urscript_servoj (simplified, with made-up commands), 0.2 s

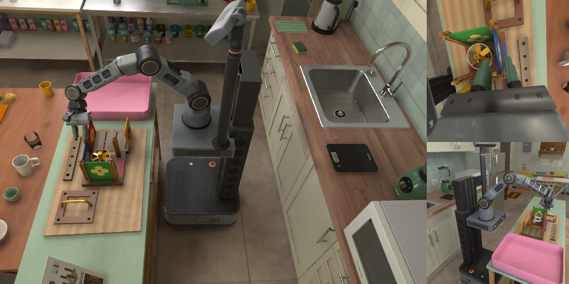R joints -12 37 81 42 63 79, 573 225 232, -3 60 -80, 100 5 0, 28. Torso joints 516. Base. Camera 106 1133 1336, -8 -62 -78, -100 4 7
servoj([-0.2134, 0.6429, 1.4162, 0.7307, 1.0924, 1.3828])
rq_move(180)
set_torso([0.516])
set_base([0.000, 0.000, 0.0000])

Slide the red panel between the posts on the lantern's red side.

servoj([-0.1100, 0.6528, 1.4302, 0.7198, 1.1497, 1.3008])
set_base([0.000, 0.000, 0.0001])
